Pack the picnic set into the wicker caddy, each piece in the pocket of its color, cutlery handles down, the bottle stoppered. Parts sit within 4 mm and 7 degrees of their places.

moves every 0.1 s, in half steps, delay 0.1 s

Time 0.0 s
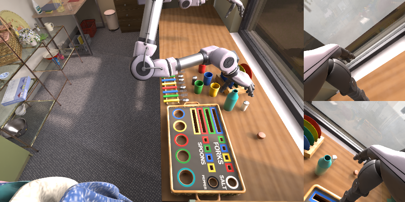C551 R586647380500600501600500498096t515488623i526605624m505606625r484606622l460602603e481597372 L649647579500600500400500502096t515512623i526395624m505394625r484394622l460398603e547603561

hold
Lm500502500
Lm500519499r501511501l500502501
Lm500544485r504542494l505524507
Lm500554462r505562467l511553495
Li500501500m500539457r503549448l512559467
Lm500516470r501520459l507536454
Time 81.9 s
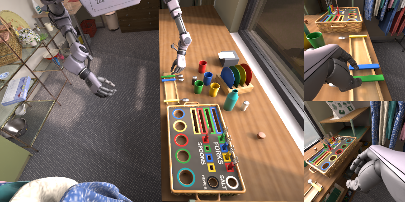C551 R434646395568568527524514404026t515526625i522567625m505567625r487568622l467568609e365581476 L521699482446584494474490596009t515471624i522436626m505456574r489460566l473462559e518584536

L499528503
L498532501
L500526500
L502524499
L500520500
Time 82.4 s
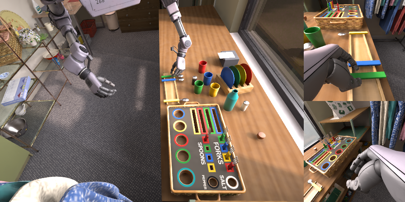C551 R434646395568568527524514404026t515526625i522567625m505567625r487568622l467568609e365581476 L521705483446584494473489596009t515471624i522436626m505456574r489460566l473462559e516590531

L500512500
hold
hold
hold
Lt500499500i500503500
Lt500496500i499506500
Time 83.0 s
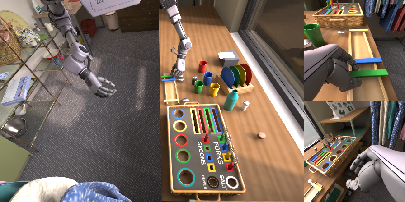C551 R434646395568568527524514404026t515526625i522567625m505567625r487568622l467568609e365581476 L521707483446584495473489596009t515471624i522436626m505456574r489460566l473462559e516591530

Lt500496500
Lt500495500i499507500
Lt501495499i500507498
Lt502486495i499515493m500500497r500500498l500500498
Lt503476491i498523488r500500497
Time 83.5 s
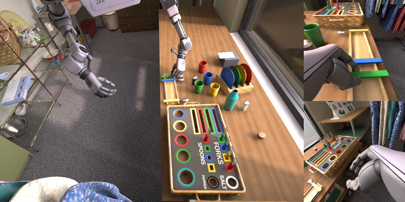C551 R434646395568568527524514404026t515526625i522567625m505567625r487568622l467568609e365581476 L521707483446584495473489596004t515469625i521442626m505456574r489460566l473462559e516591530

Lt503474490i498524488m500500497r500500497l500500497
Lt505474490m500500497r500500497
L500488500m500500497r500500497l500500498
L500474500m500500497r500500497l500500498
L501456502m500500497r500500497l500500498
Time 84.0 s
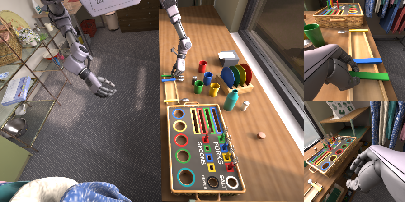C551 R434646395568568527524514404026t515526625i522567625m505567625r487568622l467568609e365581476 L521705483446584495473489596002t511467624i521443625m505456568r489460561l473462556e516589532

L501444502
L501432502t508475490i498524488m500500497r500499498l500499498
L500426500
L497438499
L497458499t508475490m500499498r500499498l500499498
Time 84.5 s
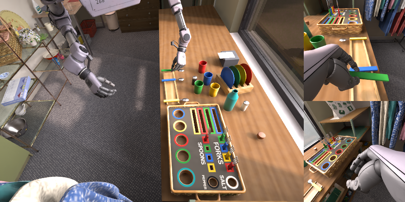C551 R434646395568568527524514404026t515526625i522567625m505567625r487568622l467568609e365581476 L521689483446584495474489596002t512467624i521443625m505456564r488459558l473461553e523574542

L497480499
hold
Lt509475490r500498499l500499500
hold
B501499499
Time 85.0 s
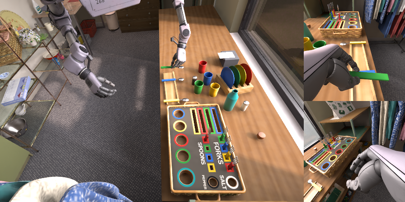C551 R434646395568568527524514404026t515526625i522567625m505567625r487568622l467568609e365581476 L521685483446584495473489596003t513467624i521443625m505455563r488457555l472460551e525572543

B502492489
B505480471
B507469455
B509463446
B508466450
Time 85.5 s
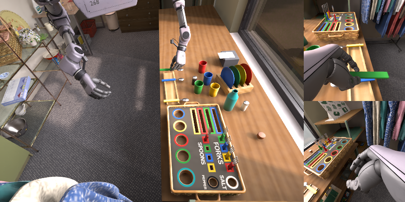C551 R425646392570568522517514402026t515526625i522567625m505567625r487568622l467568609e362581477 L517685473446584498480489597003t514467624i521443625m505455563r488457555l472460551e526572532

B506475464
hold
hold
hold
hold
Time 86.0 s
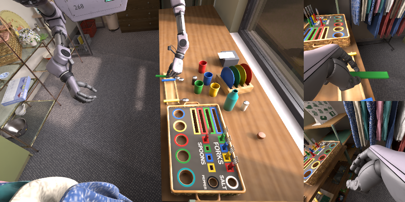C551 R410646387571568515507514401026t515526625i522567625m505567625r487568622l467568609e356581478 L511686458446584504491489599003t514467624i521443625m505455563r488457555l472460551e526572516

hold
hold
L511498486494498497500
L520496469486498491500
L531492448480496483500
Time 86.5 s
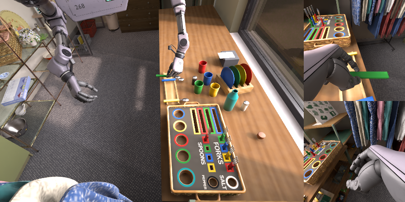C551 R411646387571568515507514401026t515526625i522567625m505567625r487568622l467568609e357581479 L512685456447585501489492599003t514467624i521443625m505455563r488457555l472460551e527572516

L537486433476494476500
L544482421476494472500
L549480416478492466500
L550478413482492465500
L545476413482490465500
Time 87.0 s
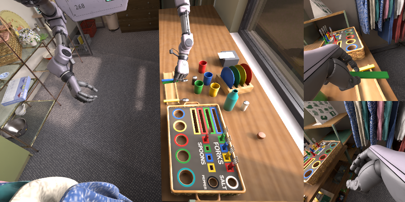C551 R411646387571568515507514401026t515526625i522567625m505567625r487568622l467568609e357581479 L523682439466593483486512598003t514467624i521443625m505455563r488457555l472460551e532572513

L542474413480490465500
L542472415481490467500
L544472416481490467500
L548474414480488465500
L548480414480486465500
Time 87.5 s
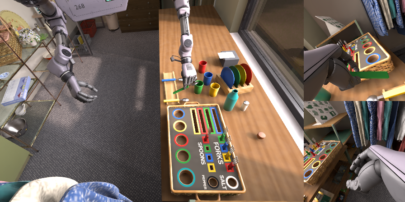C551 R411646387571568515507514401026t515526625i522567625m505567625r487568622l467568609e357581479 L536675417497594467485533593003t514467624i521443625m505455563r488457555l472460551e531577510

L551482415482486465500
L551486417484486465500
L552490414486486464500
L549492407488484464500
L546494402489484465500
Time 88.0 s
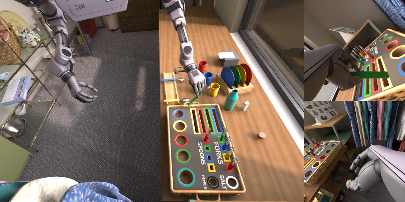C551 R411646387571568515507514401026t515526625i522567625m505567625r487568622l467568609e357581479 L552671392533582454488552584003t514467624i521443625m505455563r488457555l472460551e519596497

L539492397490486464500
L530490392495486464500
L520484391498484465500
L513478387498484465500
L502470386501484468500
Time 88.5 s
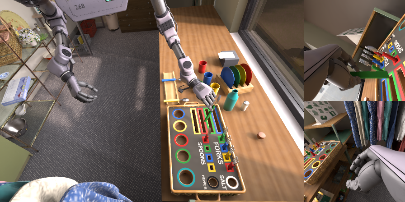C551 R411646387571569515507514401026t515526625i522567625m505567625r487568622l467568609e357581479 L562667365563564456494560580003t514467624i521443625m505455563r488457555l472460551e506612472

L494466388507484469500
L485472402513484473500
L476480411519482476500
L467494427527484486500
L461506437532488492500
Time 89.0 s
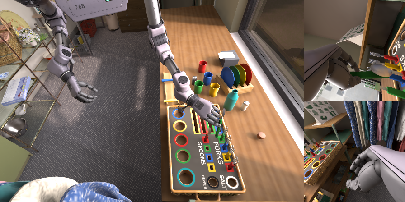C551 R411646387571569515507514401026t515526625i522567625m505567625r487568622l467568609e357581479 L559660339582550473496552585003t514467624i521443625m505455563r488457555l472460551e495617445

L458526450535492498500t508474490
L459542460534494500500
L472548476523496501500
L488542490513498502500
L497528499505500502500
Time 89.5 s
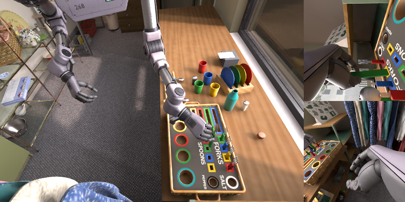C551 R411646387571569515507514401026t515526625i522567625m505567625r487568622l467568609e357581479 L551667330584553491491530595003t516467624i521443625m505455563r488457555l472460551e491615432

hold
hold
L500500500
L501502497503500501500
L503508494513498502500
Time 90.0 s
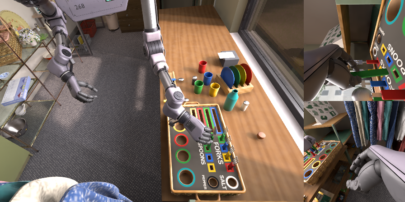C551 R411646387571568515507514401026t515526625i522567625m505567625r487568622l467568609e357581479 L550670329584554492491527596003t516468624i521443625m505455563r488457555l472460551e491614430

L505514488522498502500
L503518489517498502500
L501522497
L498522501t505474489i498524489
L500518500
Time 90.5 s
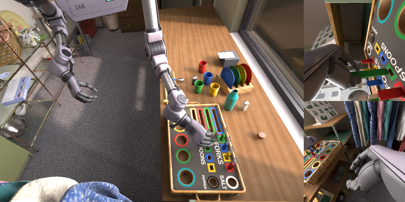C551 R411646387571568515507514401026t515526625i522567625m505567625r487568622l467568609e357581479 L551675328583556500489517598003t516468624i521442625m505455563r488457555l472460551e493613424

hold
L500504500
hold
hold
L500520500
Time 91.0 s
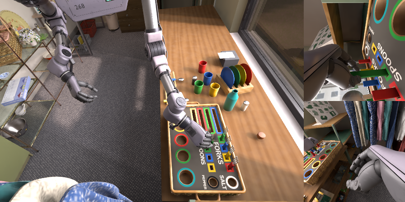C551 R411646387571568515507514401026t515526625i522567625m505567625r487568622l467568609e357581479 L551677328583556500489517598003t516466624i521441626m505455563r488457555l472460551e493613424

L501540502t504476490i498526487
L499546503
L498542501
L498534501
L500524500
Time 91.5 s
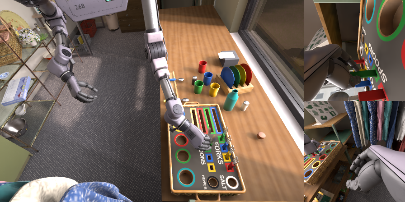C551 R411646387571568515507514401026t515526625i522567625m505567625r487568622l467568609e357581479 L551686328583556499489517598003t515466624i521442626m505455563r488457555l472460551e494609415

L501514502
Lt504481493i499519492
Lt501493498i499506498
Lt500501500i500499500
hold
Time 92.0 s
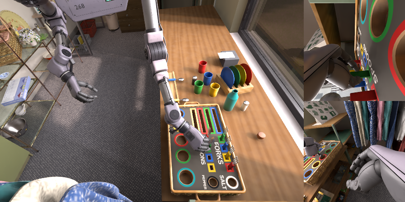C551 R411646387571568515507514401026t515526625i522567625m505567625r487568622l467568609e357581479 L551688328583556499489517598004t515468624i521441626m505455563r488457555l472460551e494608412

hold
Lt500500499i500499500
Lt500502500i500497500
Lt501506500i501493500m500501503r500501503l500501502
Lt500505501i500495500m500501506r500501505l500501504
Lt500502501m500500506r500501505l500501504
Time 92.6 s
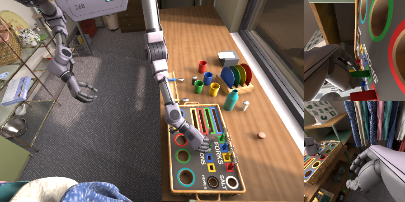C551 R411646387571568515507514401026t515526625i522567625m505567625r487568622l467568609e357581479 L551688328583556500489517598012t515473624i522435626m505456564r488457557l472460552e494608412

Lm500500506r500501505l500501505
Lt500499500m500500506r500501505
Lr500501504l500501503
Lr500501503
L497498499
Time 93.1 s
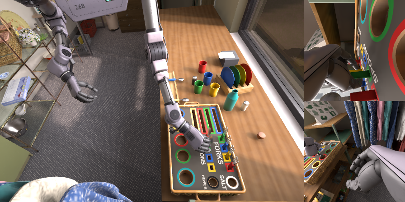C551 R411646387571568515507514401026t515526625i522567625m505567625r487568622l467568609e357581479 L551688328583556500489517598013t515473625i522434626m505456574r489459565l473462559e494608412

L488494499r500501501
L479488499
L476484501
L476478501
L475470500499500498500
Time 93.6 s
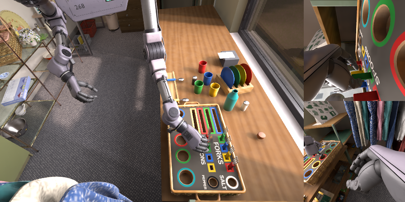C551 R411646387571568515507514401026t515526625i522567625m505567625r487568622l467568609e357581479 L547686328583556500489517598013t515473625i522434626m505456574r489460566l473462559e491611418

L475464504497500499500t500501500
L479470529489502506500
L485486562481502515500
L488504594473502521500
L491512608472504524500
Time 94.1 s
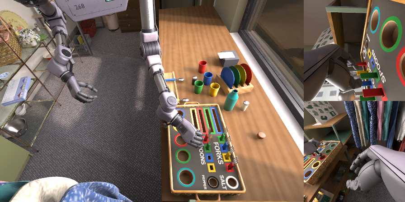C551 R411646387571568515507514401026t515526625i522567625m505567625r487568622l467568609e357581479 L541680336579561494488525596014t515474625i522434626m505456574r489460566l473462559e486616438

L494510614474504525500
L496506617475504526500
L495502620478504527500
L494498618482506525500
L491496613486506525500
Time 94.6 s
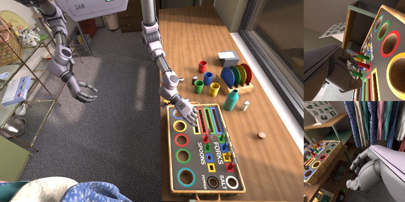C551 R411646387571568515507514401026t515526625i522567625m505567625r487568622l467568609e356581478 L538682365563574477484542589014t515474625i522434626m505456574r489460566l473462559e489614473

L489500614488506529500
L486504616494508532500
L483508610499508532500
L480514609501510533500
L481522607504510534500
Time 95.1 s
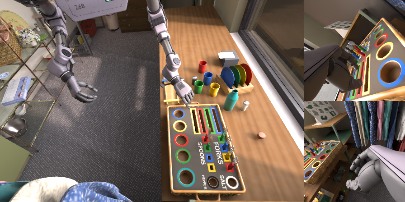C551 R411646387571568515507514401026t515526625i522567625m505567625r487568622l467568609e356581478 L534683395539586468477543588014t515474625i522434626m505456574r489460566l473462559e501601499

L484526608510510536500
L486528604511508535500
L486530604511508535500
L488532608512508536500
L492528606512506536500
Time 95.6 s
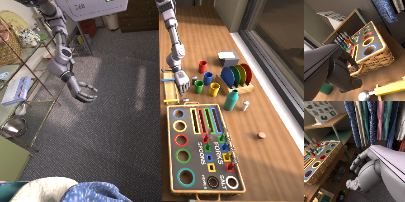C551 R411646387571568515507514401026t515526625i522567625m505567625r487568622l467568609e357581479 L528690423507596474474527593014t515474625i522434626m505456574r489460566l473462559e515587511

L495524604510506537500
L494520602509504538500
L497514603509504538500
L494510602509504538500
L493510599510504537500
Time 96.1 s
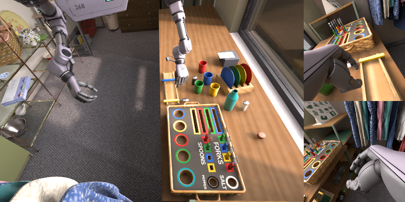C551 R411646387571568515507514401026t515526625i522567625m505567625r487568622l467568609e357581479 L525695449474595482471510595014t515474625i522434626m505456574r489460566l473462559e524579513

L489510591512502536500
L489510582515502533500
L489512562513504525500
L493514542511504517500
L497510520
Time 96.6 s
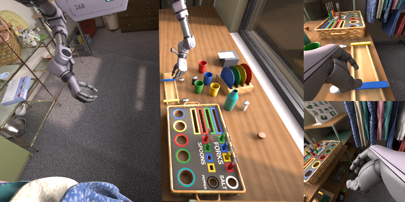C551 R411646387571568515507514401026t515526625i522567625m505567625r487568622l467568609e357581479 L522697470449586492473493596014t515474625i522434626m505456574r489460566l473462559e525579512

hold
hold
hold
L499514498
L499528498
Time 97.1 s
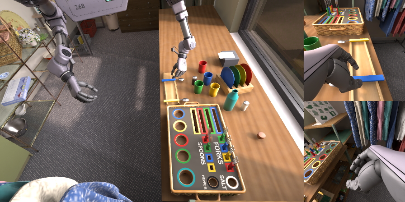C551 R411646387571568515507514401026t515526625i522567625m505567625r487568622l467568609e357581479 L521699472447584494474490596014t515474625i522434626m505456574r489460566l473462559e524580512

L499532498
L500528500
L501524502
L500520500
L500512500
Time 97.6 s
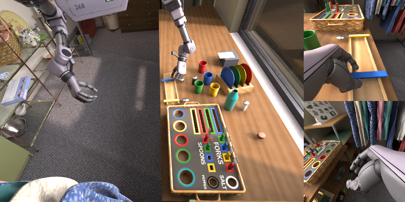C551 R411646387571568515507514401026t515526625i522567625m505567625r487568622l467568609e357581479 L521706472446584494474490596014t515474625i522434626m505456574r489460566l473462559e521587507

hold
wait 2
Lt500496500i500505500
Lt500494500i499506500
Li499507500
Lt500495500i499507500
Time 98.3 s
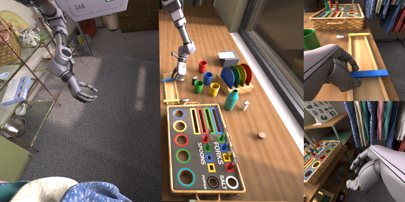C551 R411646387571568515507514401026t515526625i522567625m505567625r487568622l467568609e357581479 L521707472447584494474490596007t515470625i522438626m505456574r489460566l473462559e521588506

Lt500497500
Lt501490497i499510496m500500499r500500499
Lt502481493i499519491m500500497r500500497l500500498
Lt503474489i498525487
L500494500i498524488m500500497r500500497l500500498
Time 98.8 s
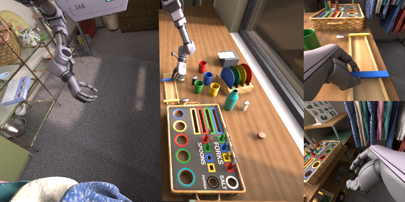C551 R411646387571568515507514401026t515526625i522567625m505567625r487568622l467568609e357581479 L521707472447584494474490596003t513468624i521442626m505456572r489460564l473462558e521588506

L500482500t506474490i498525488m500500497r500500497l500500498
L500466500m500500497r500500497l500500498
L500450500m500500497r500500497l500500498
L500444500
L500448500t509475490m500500497r500499497l500499498
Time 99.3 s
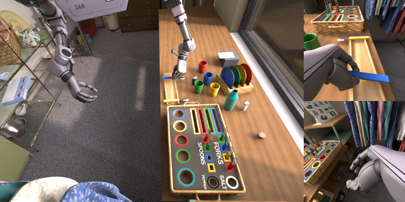C551 R411646387571568515507514401026t515526625i522567625m505567625r487568622l467568609e357581479 L521699472447584495474490596002t511466624i521443626m505456567r489460560l473462555e525578512

L500468500
L499484498m500500497l500499498
Lm500499498r500499499l500499498
hold
hold
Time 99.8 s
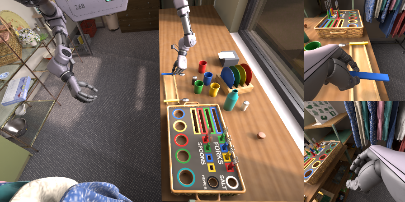C551 R411646387571568515507514401026t515526625i522567625m505567625r487568622l467568609e357581479 L521693472447584494474490596002t512466624i521442626m505455563r488458557l472460552e527574514

Li498526487m500500499r500499499l500499499 B503497497
B511489486
B523478472
B533468460
B537463455
Lt509475490 B535464457
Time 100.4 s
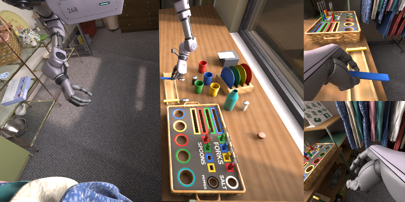C551 R402646379572568510500514401026t515526625i522567625m505567625r487568622l467568609e355581474 L518693455446584498481490598002t512466624i521442626m505455562r488457556l472460551e527574497

B528471465
B518482477
hold
hold
hold
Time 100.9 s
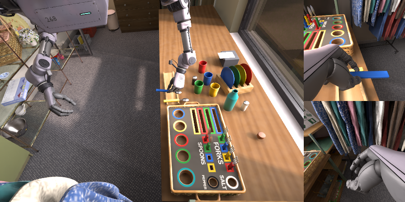C551 R387646366573568502490514401026t515526625i522567625m505567625r487568622l467568609e350581466 L511693430447584504491490599003t515467624i521442626m505455562r488457556l472460551e525574471

L500500500
hold
hold
hold
L500492480496498495500
